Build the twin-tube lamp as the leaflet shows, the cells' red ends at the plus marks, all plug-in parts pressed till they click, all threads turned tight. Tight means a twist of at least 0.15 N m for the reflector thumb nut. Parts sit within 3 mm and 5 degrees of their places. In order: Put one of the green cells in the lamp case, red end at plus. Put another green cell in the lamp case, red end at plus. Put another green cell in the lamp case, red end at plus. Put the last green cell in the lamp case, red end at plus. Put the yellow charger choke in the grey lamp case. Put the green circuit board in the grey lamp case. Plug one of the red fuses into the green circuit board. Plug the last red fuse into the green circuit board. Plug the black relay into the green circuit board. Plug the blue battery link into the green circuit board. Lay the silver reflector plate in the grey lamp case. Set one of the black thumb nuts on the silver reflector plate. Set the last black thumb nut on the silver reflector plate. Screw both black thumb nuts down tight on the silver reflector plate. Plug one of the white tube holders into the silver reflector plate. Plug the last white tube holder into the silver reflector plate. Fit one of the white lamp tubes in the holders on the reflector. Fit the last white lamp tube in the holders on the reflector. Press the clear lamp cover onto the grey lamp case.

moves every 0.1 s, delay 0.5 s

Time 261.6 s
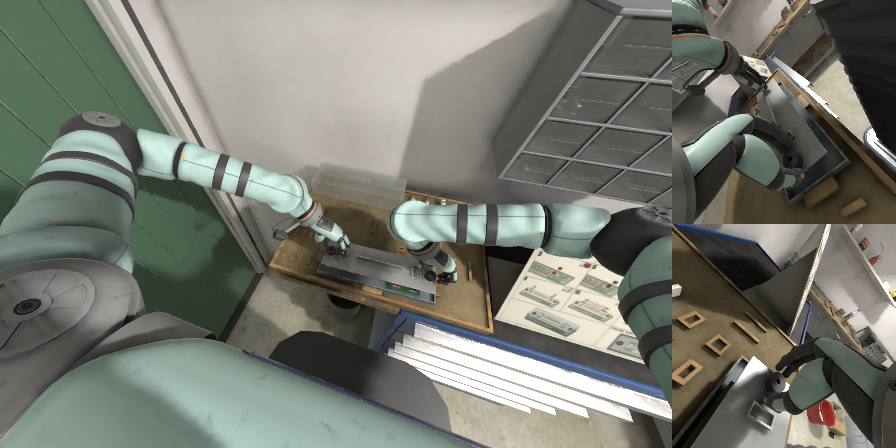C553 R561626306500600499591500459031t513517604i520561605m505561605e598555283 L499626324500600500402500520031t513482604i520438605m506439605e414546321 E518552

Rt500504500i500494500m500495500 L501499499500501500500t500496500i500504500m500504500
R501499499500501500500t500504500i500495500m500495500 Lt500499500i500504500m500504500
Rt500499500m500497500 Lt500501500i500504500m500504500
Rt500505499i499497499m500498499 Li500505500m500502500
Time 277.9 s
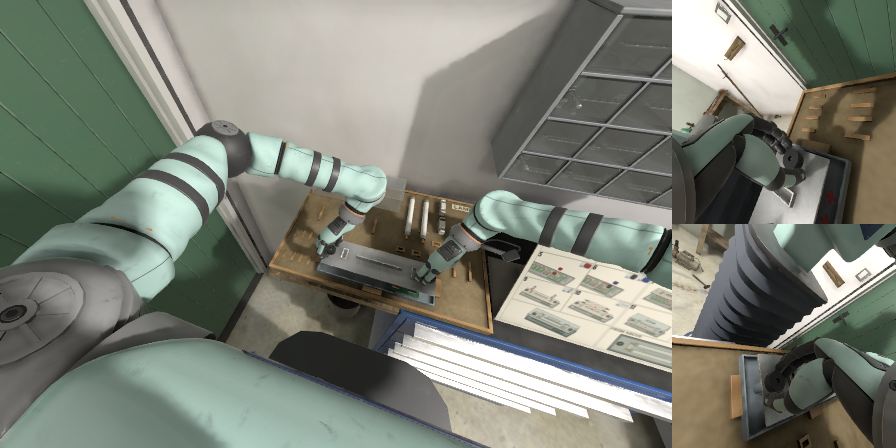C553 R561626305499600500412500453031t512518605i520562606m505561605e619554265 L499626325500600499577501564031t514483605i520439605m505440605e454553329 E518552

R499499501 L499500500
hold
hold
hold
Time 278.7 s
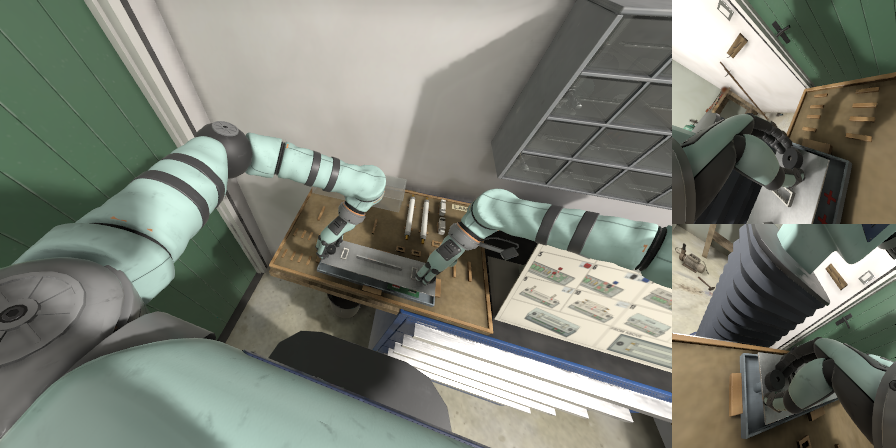C553 R561626306500600500412500453031t512518605i520562606m505561605e619554265 L499626325500600500576501564031t513483605i520439605m505439605e454554329 E518552

Rt500500499m500495500 L499499499500501500500t500496500i500504500m500504500
R500499499500501500500m500497500 Lt500501500i500504500m500504500
Rt501511497i499492498m500496498 Li500504500m500499500
R500499499500502499500t502521493i498487496m499492496 L500499499501502500500t500493498i500501499m500502499
R500499499500509499500t502521494 L500499499500509500500t501481494i499505498m500506497
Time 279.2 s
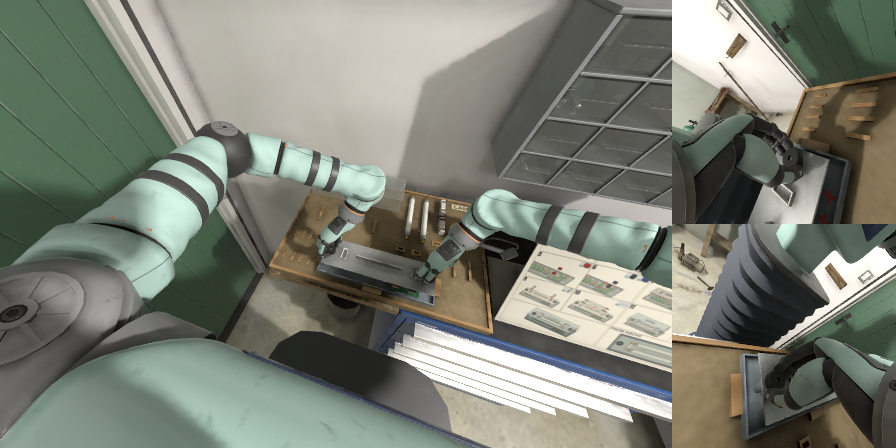C553 R561626306500600500411499454020t512523605i520557606m505556605e619554265 L499626326500600500577500564022t513478605i520443605m505443605e454554329 E518552

R500498499500516500500 L500499499500516500500t502478493i499507498m500508497
R500498499500518500500m500492497 L500499498500519500500t501481494i499508498m500508497
R499498498501519500500t504519493i498488496e508495490 L499498498500519500500t500480493i499510497m499509497
R499498498501519500500t505520493i497487496m500491496 L498498498500519500500t499479492i498511496m499510496
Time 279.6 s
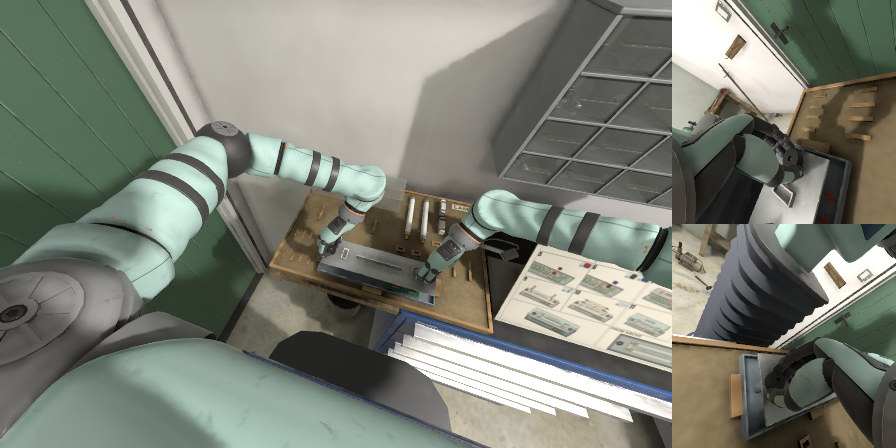C553 R561626306500600500410500456018t512524604i520555606m505554605e619554265 L499626326500600500578500562020t513478605i520446605m505445605e454554329 E518552

R499498499500519500500t507522491i497487495m500489495 L498499498500519500500t498477491i498512496m500510496
R498498499500519500500t509525490i497485495m500488494 L499499498500519500500t496475490i498513496
R498498499500519500500 L499498499501519500500
R499498499500520500500t511525490 L499498499501520500500t492476489
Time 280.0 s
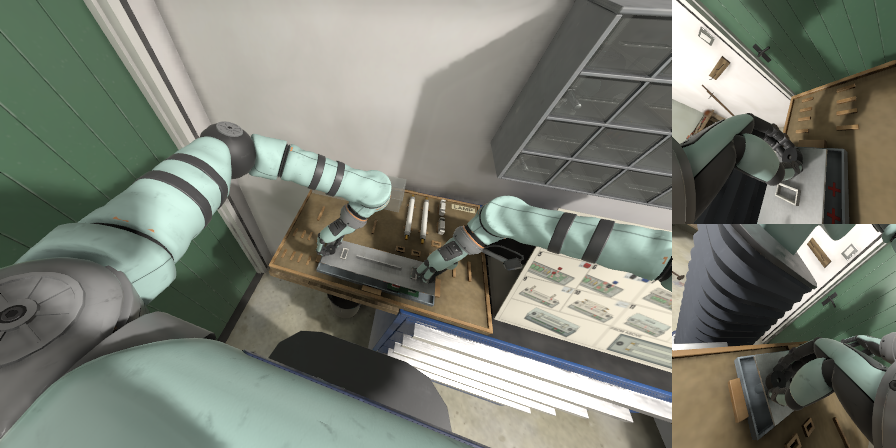C553 R561626305500600500402500481016t509526604i521555605m505554605e622552260 L499626325500600500592500540016t517474604i520445605m505446604e456554329 E518552

R499498499500520500500e503488496 L498499499500520500500
R499498499501519500500 L498499499500519500500t490477490i499514495
R498498499501517500500t514524490 L498499499500518500500
R498498499500511500500 L498498499500512500500t488477490
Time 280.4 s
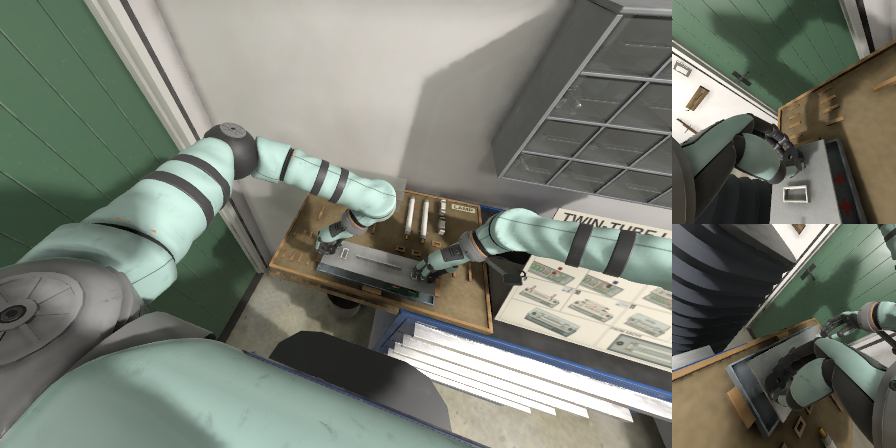C553 R561626305500600500400500510014t507527604i522553605m505553604e625550256 L499626325500600500599500512015t520474604i519445605m505448604e457554329 E518552

Rt516524490i496486495m499490496 Lt486476490
hold
Rt517524489i495486494
R498498498
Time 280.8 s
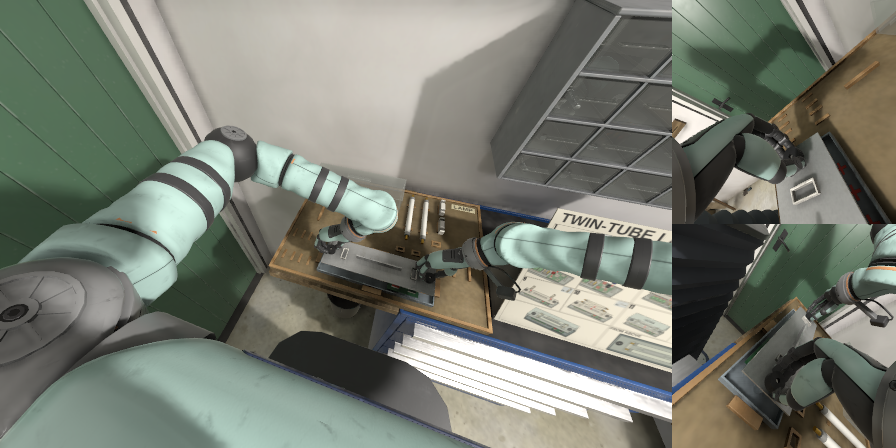C553 R561627305500600500407500537012t506528603i522553605m505552604e626545255 L499626325499600500599501483014t522474604i520445605m505448604e456556329 E518552

hold
Rt518524489i496484494
hold
hold
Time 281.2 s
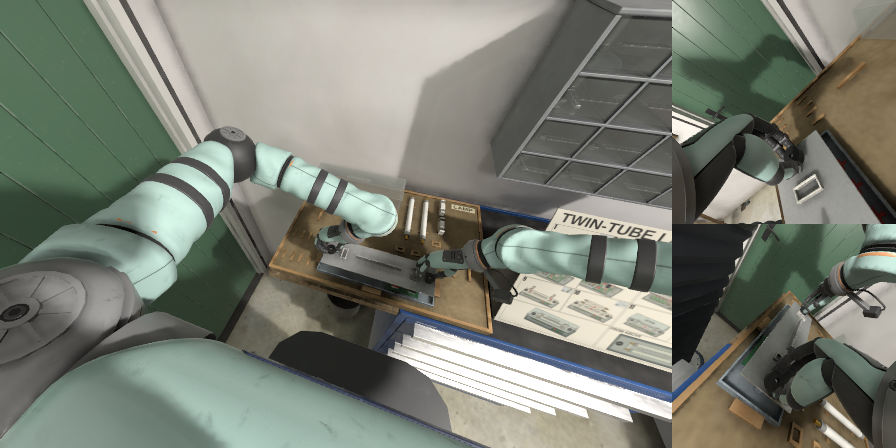C553 R561627305500600500408500540011t506528603i522553605m505551604e626544255 L499626325499600500598501480015t513474604i520445605m505448604e456556329 E518552

hold
hold
hold
hold
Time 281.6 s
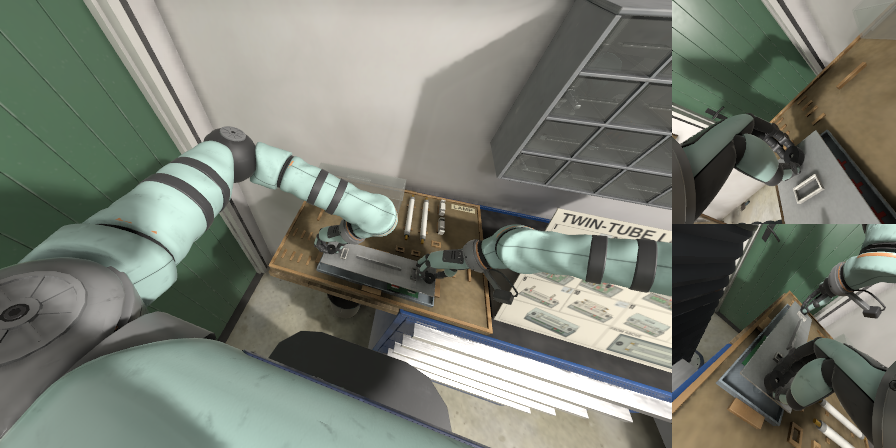C553 R561627305500600500408500540012t506528603i520554605m504551604e626544255 L499626325499600500598501480015t512474604i520445605m505448604e456556328 E518552

Lt497476490m500507497
hold
hold
Rt518525488i497482493
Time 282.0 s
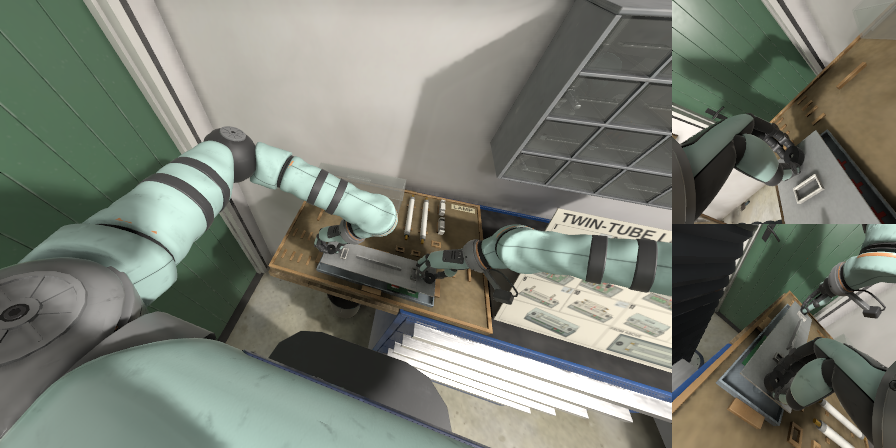C553 R561627305500600500408500540012t507528603i520554605m504551604e626544255 L499626325499600500598501480015t512474604i520445605m505448604e456556328 E518552

hold
hold
hold
hold
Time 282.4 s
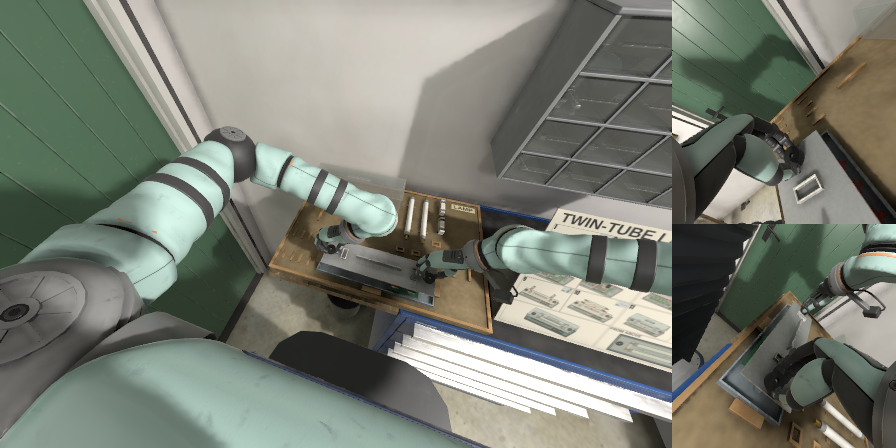C553 R561627305500600500408500540012t507528603i520554605m504551604e626544255 L499626325499600500598501480015t512474604i520445605m505448604e456556328 E518552

hold
hold
hold
Lt498477490i498515495
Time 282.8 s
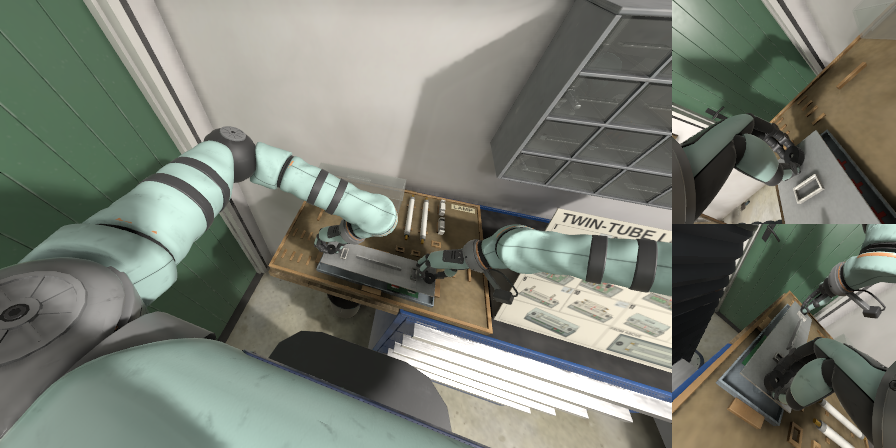C553 R561627305500600500408500540012t507528603i520554605m504551604e626544255 L499626325499600500598501480015t512474604i520445605m505448604e456556328 E518552

hold
hold
Rm500493497
hold
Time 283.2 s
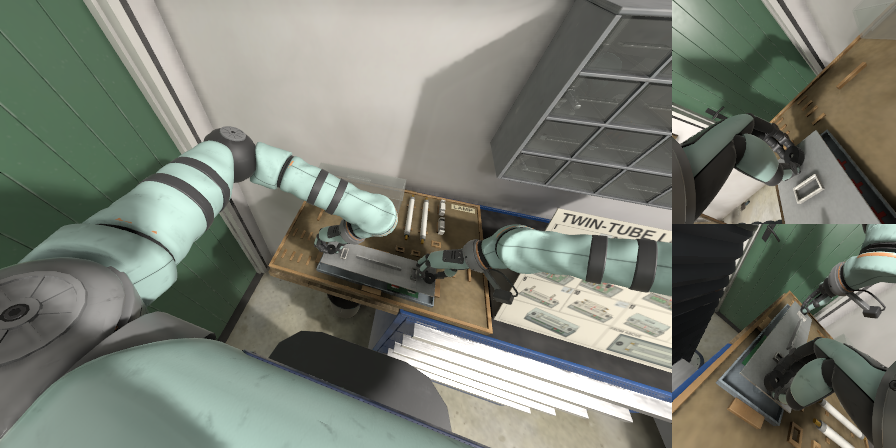C553 R561627305500600500408500540012t507528603i520554605m504551604e626544255 L499626325499600500598501480015t512474604i520445605m505448604e456556328 E518552

hold
hold
hold
hold
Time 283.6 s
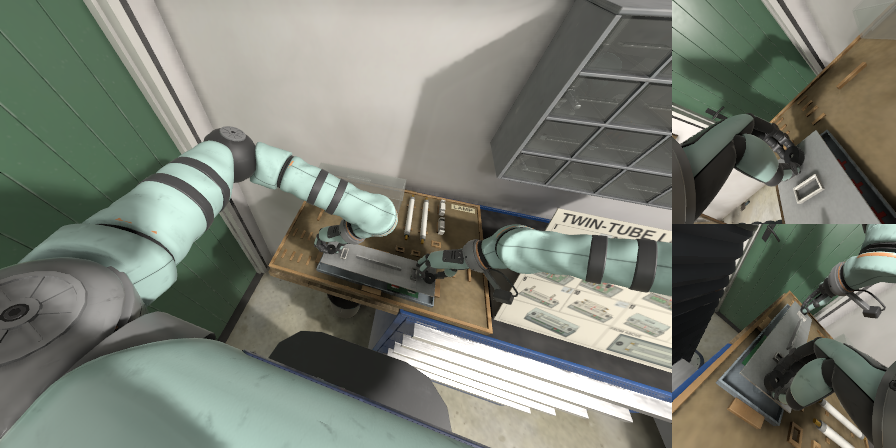C553 R561627305500600500408500540012t507528603i520554605m504551604e626544255 L499626325499600500598501480015t512474604i520445605m505448604e456556328 E518552

hold
hold
Lt499476490
Rt513519493i497486495m500495498 Lt499482494i498512496m500505498
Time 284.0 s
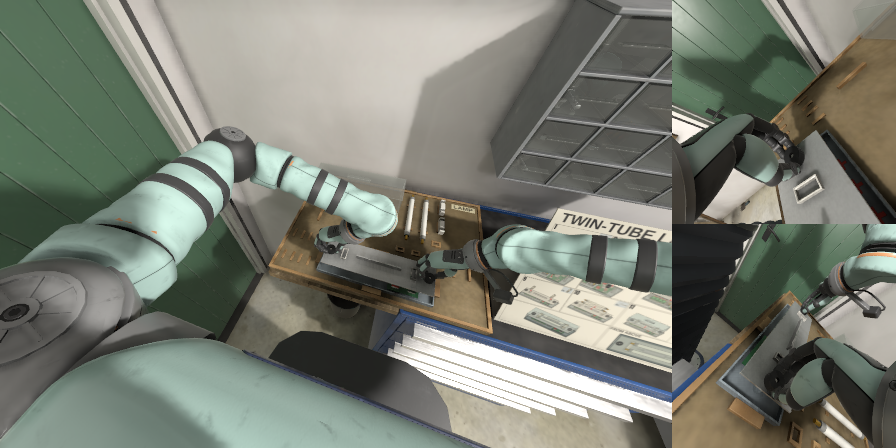C553 R561627305500600500408500540012t507528603i520554605m504551604e626544255 L499626325499600500598501480015t512474604i520445605m505448604e456556328 E518552

Rt505507499i499495499m500498500 Lt499494498i499504499m500502499
Rt500499500i500501500m500501500 L499499501t500501500i500499500m500499500
R498498498t501499500 L499499502500500499500t499501500m500498500
R499499497500499500500t502498500i500502500m500502500 L499498503t499501500i500498500m500497500
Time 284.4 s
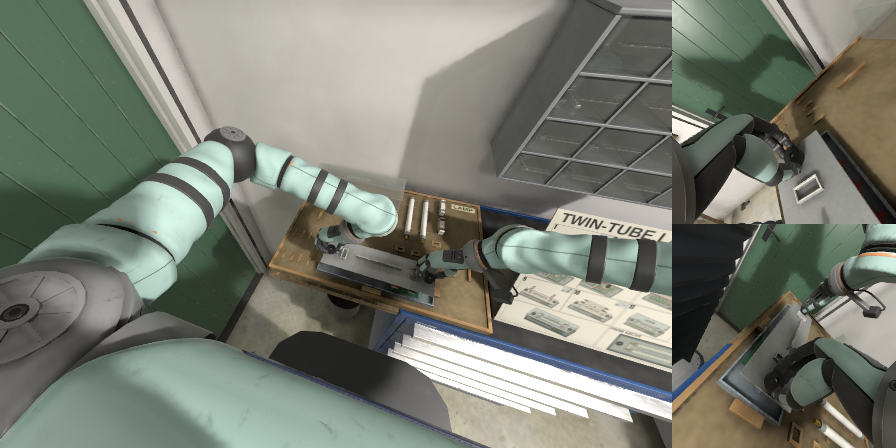C553 R561627305500600500408500540012t507528603i520554605m504551604e626544255 L499626325499600500598501480015t512474604i520445605m505448604e456556328 E518552

Rt502498500i500503500m500503500 Lt499502500i500498500m500497500
R499499498500497499500t503493500i500506500m500506500 L500499501500496500500t500506500i500495500m500494500
R499499498500484499500t505491500i500506499m501510500 L499499500500483500500t501506500i500496500m500493501
R498499499500471500500t505493501i500503500m501510501 L499499499501469500500t501504500i500498500m500494501
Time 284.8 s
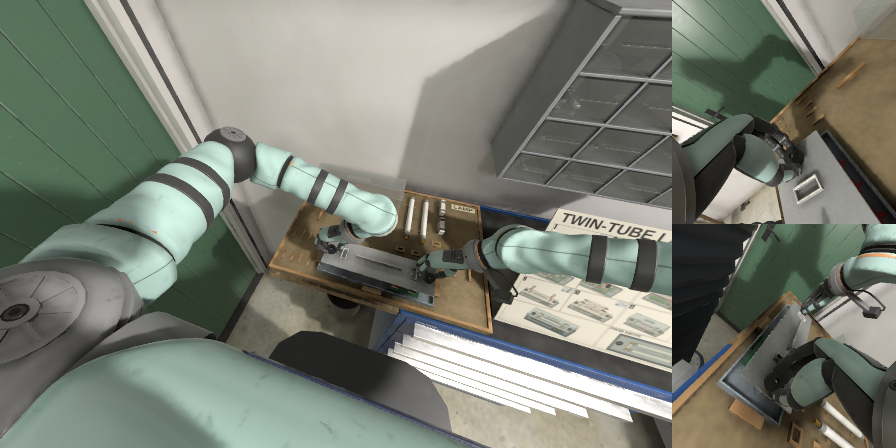C553 R561627305500600500408500540015t505526603i520556606m504552604e627544255 L499626325500600500598500480019t513476604i520443605m505447604e456556329 E518552

R498499500500464500500t504497501m501504501 L499498500501462500500m500498501
R499498500500461500500i500499500m501499500 L499498500500461500500e496501500
R498498499499460500500m501498501 L499499500499462500500m500501500
R498499499500462500500t501501500e481506525 L498499499500465499500
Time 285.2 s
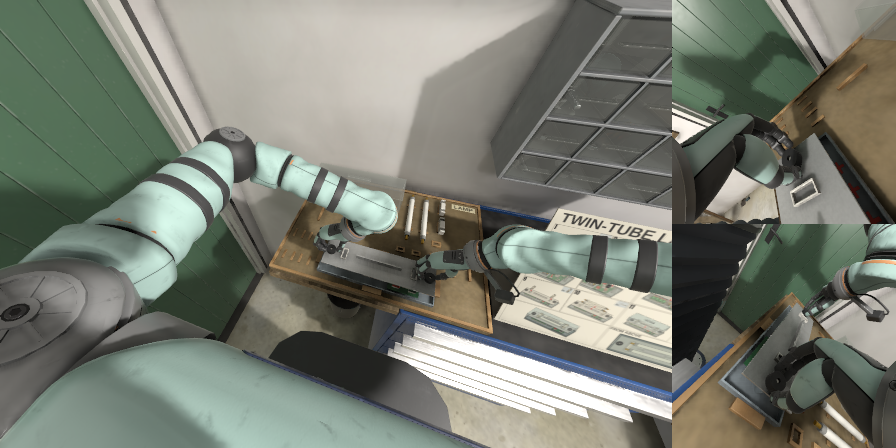C553 R561627305500600500405500530027t508520604i520561605m504558604e627546255 L499626326500600499600500492029t512481604i520439605m505441605e457555329 E518552

R498499500500477500500 L498499499500478499500
R498498499500492499500
hold
hold
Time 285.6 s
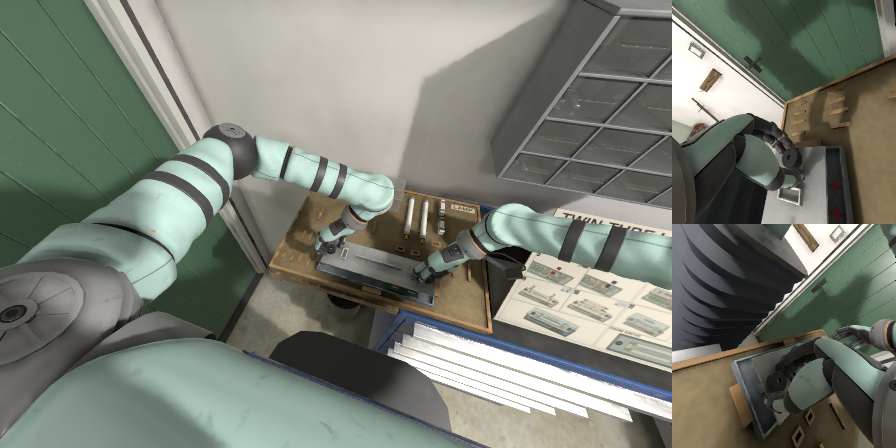C553 R561627305500600500404499472032t512517605i520561605m506562605e622553261 L499627326499600500587501549031t512483604i520439605m505439606e455555329 E518552

hold
hold
hold
hold
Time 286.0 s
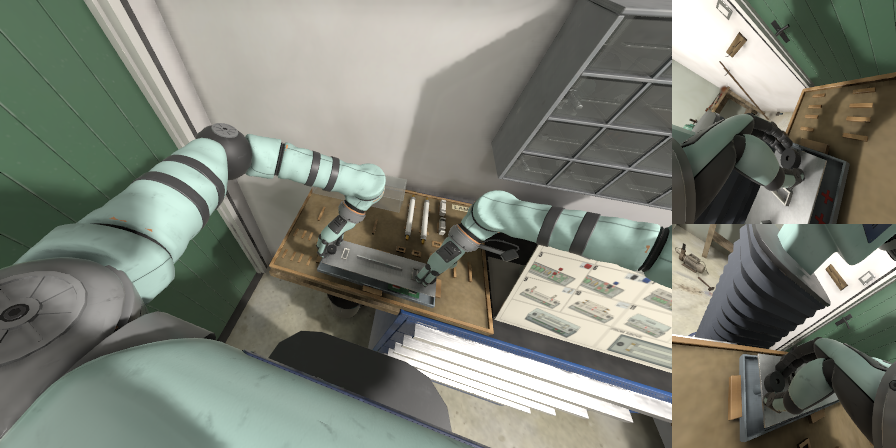C553 R561626305500600500412500453031t512517604i520561605m506561606e619553265 L499626326500600500576500565031t512483604i520439605m505439606e454555329 E518552

hold
Rt500505500i500496500m500494499 Lt500495500i500506500m500506500
R500498499500501500500
Rt500505500i500495500m500494500 Lt500495500i500506500m500506500
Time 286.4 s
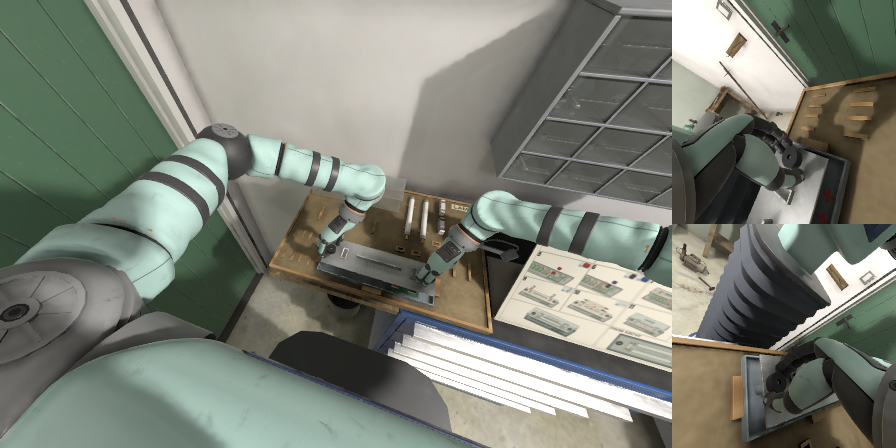C553 R561627305500600500412500453031t512517604i520561605m506561606e619553265 L499626326500600500576500564031t512483604i520439605m505439606e454555329 E518552

Rt500504500i500495500m500495500 L499499499500501500500t500496500i500506500m500506500
R499499499500501500500t500499500i500495500m500498500 Lt500496500i500501499m500501499
Rt500499500i500495500m499500500 L500499499500501500500t500498500
Rt500506499i499499500m499497499 Lt501491497i499506498m500506497
